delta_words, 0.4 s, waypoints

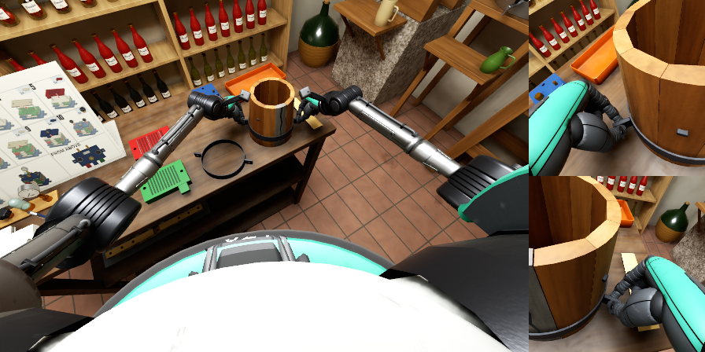R 123 564 520, -34 94 -2, -4 1 100, 0, tips 16 43 124, 17 58 125, 7 45 63, -10 42 57, -22 42 52. L -77 567 514, 33 94 2, 4 0 -100, 0, tips 15 -42 123, 16 -58 125, 7 -44 63, -10 -42 56, -22 -42 51. Base. Head -8 62. Camera 1458, 0 89 46, 100 0 0

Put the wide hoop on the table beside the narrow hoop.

R up 6 near 1 tipaway 0t502517493i502483493m500500500r500500500l500500499 L up 6 near 1t502485494i503516494m500499500r500498499l500500500 B500500500
